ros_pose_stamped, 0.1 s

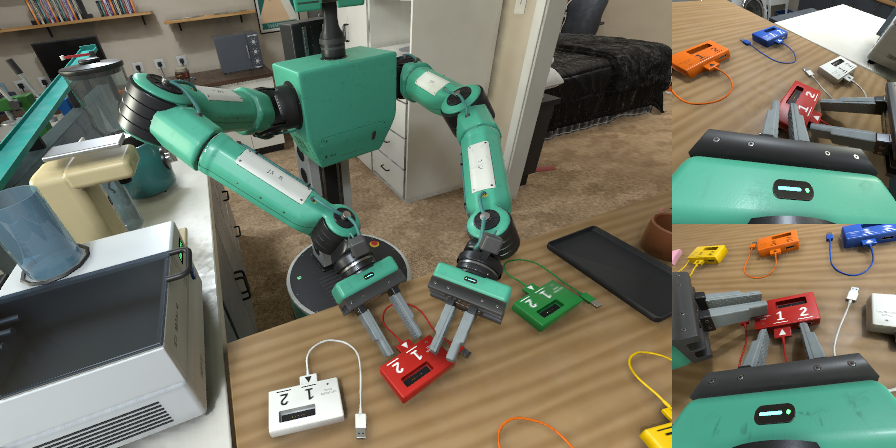R 762 -304 20, 85 3 -53, 3 -100 -1, 46. L 817 -266 34, 39 -83 -40, -91 -42 -1, 14. Camera 1013 -509 483, -73 35 -59, 48 87 -9
right_pose: {position: {x: 0.7619, y: -0.3037, z: 0.0204}, orientation: {x: -0.874, y: -0.011, z: -0.486, w: 0.014}}
right_gripper: {position: 0.0462}
left_pose: {position: {x: 0.8169, y: -0.2660, z: 0.0337}, orientation: {x: 0.702, y: -0.454, z: 0.465, w: 0.292}}
left_gripper: {position: 0.0139}

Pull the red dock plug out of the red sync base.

right_pose: {position: {x: 0.7647, y: -0.3044, z: 0.0175}, orientation: {x: -0.874, y: -0.011, z: -0.485, w: 0.015}}
right_gripper: {position: 0.0467}
left_pose: {position: {x: 0.8157, y: -0.2672, z: 0.0120}, orientation: {x: 0.707, y: -0.460, z: 0.453, w: 0.288}}
